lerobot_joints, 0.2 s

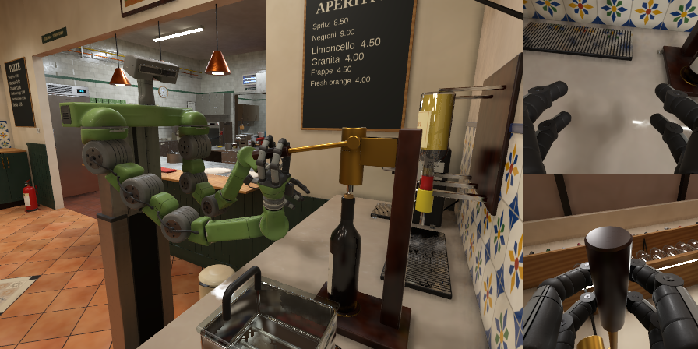R joints -15 50 -7 61 -7 86 50, 676 -116 421, 16 -26 95, 6 -96 -27, 0, tips 18 -7 147, 18 7 146, -18 7 146, -18 -7 146. L joints -7 -7 55 98 134 109 -118, 617 179 201, 83 9 -54, 11 -99 0, 90, tips 18 53 147, 18 -52 146, -18 -52 146, -18 53 147. Torso joints 691. Camera 993 -686 474, -52 83 -20, 85 53 0
{"right_j1.pos": -14.8, "right_j2.pos": 49.5, "right_j3.pos": -6.9, "right_j4.pos": 60.7, "right_j5.pos": -7.3, "right_j6.pos": 86.3, "right_j7.pos": 49.7, "right_grip.pos": 0, "right_thumb_x.pos": 18.3, "right_thumb_y.pos": -7.4, "right_thumb_z.pos": 146.9, "right_index_x.pos": 18.4, "right_index_y.pos": 6.6, "right_index_z.pos": 145.6, "right_middle_x.pos": -18.4, "right_middle_y.pos": 7.2, "right_middle_z.pos": 145.7, "right_ring_x.pos": -18.4, "right_ring_y.pos": -6.7, "right_ring_z.pos": 146.0, "left_j1.pos": -7.1, "left_j2.pos": -7.3, "left_j3.pos": 55.3, "left_j4.pos": 98.4, "left_j5.pos": 133.8, "left_j6.pos": 109.3, "left_j7.pos": -117.8, "left_grip.pos": 71, "left_thumb_x.pos": 18.5, "left_thumb_y.pos": 53.4, "left_thumb_z.pos": 146.6, "left_index_x.pos": 18.4, "left_index_y.pos": -52.5, "left_index_z.pos": 146.4, "left_middle_x.pos": -18.4, "left_middle_y.pos": -52.5, "left_middle_z.pos": 146.5, "left_ring_x.pos": -18.4, "left_ring_y.pos": 53.4, "left_ring_z.pos": 146.5, "t1.pos": 691.4}

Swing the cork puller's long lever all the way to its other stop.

{"right_j1.pos": -15.2, "right_j2.pos": 45.3, "right_j3.pos": -5.3, "right_j4.pos": 66.4, "right_j5.pos": -4.7, "right_j6.pos": 81.5, "right_j7.pos": 49.7, "right_grip.pos": 13, "right_thumb_x.pos": 18.3, "right_thumb_y.pos": -18.0, "right_thumb_z.pos": 146.4, "right_index_x.pos": 18.4, "right_index_y.pos": 17.6, "right_index_z.pos": 146.1, "right_middle_x.pos": -18.4, "right_middle_y.pos": 18.3, "right_middle_z.pos": 146.2, "right_ring_x.pos": -18.4, "right_ring_y.pos": -17.7, "right_ring_z.pos": 146.5, "left_j1.pos": -7.2, "left_j2.pos": -7.4, "left_j3.pos": 55.4, "left_j4.pos": 98.5, "left_j5.pos": 133.8, "left_j6.pos": 109.4, "left_j7.pos": -117.8, "left_grip.pos": 71, "left_thumb_x.pos": 18.5, "left_thumb_y.pos": 53.6, "left_thumb_z.pos": 146.5, "left_index_x.pos": 18.4, "left_index_y.pos": -52.8, "left_index_z.pos": 146.4, "left_middle_x.pos": -18.4, "left_middle_y.pos": -52.7, "left_middle_z.pos": 146.4, "left_ring_x.pos": -18.4, "left_ring_y.pos": 53.8, "left_ring_z.pos": 146.5, "t1.pos": 691.4}
